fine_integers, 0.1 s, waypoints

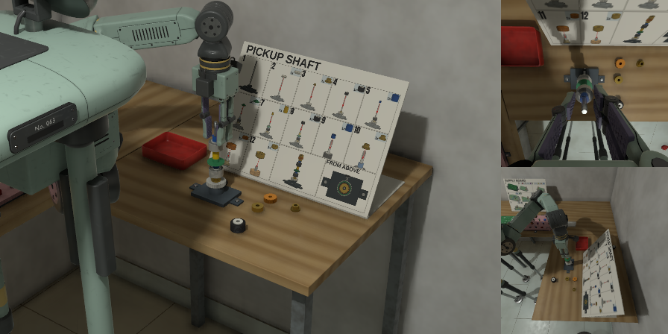R 601 -20 156, 0 0 -100, 1 -100 0, 31. Base. Camera -683 -969 953, 73 49 -48, 56 -83 1
60108,-1986,15587,31388,154,67,3145,0,0,0

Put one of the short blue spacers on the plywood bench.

60117,-1977,15635,31387,184,-29,48,-30,-1,0
